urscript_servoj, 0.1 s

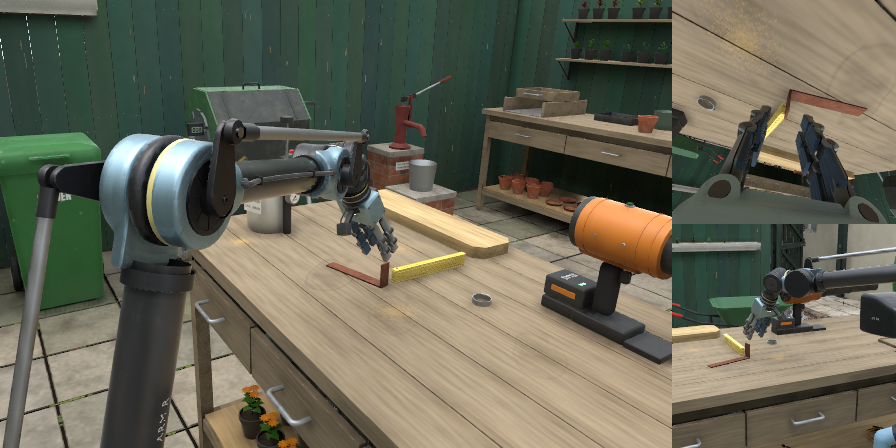R joints -82 19 100 -14 60 25, 426 809 998, 26 46 -85, -87 49 0, 46. Camera 581 -360 1454, -20 92 -33, 97 22 3
servoj([-1.4290, 0.3365, 1.7382, -0.2410, 1.0535, 0.4341])
rq_move(157)

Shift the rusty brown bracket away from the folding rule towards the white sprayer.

servoj([-1.4365, 0.3348, 1.7382, -0.2472, 1.0561, 0.4440])
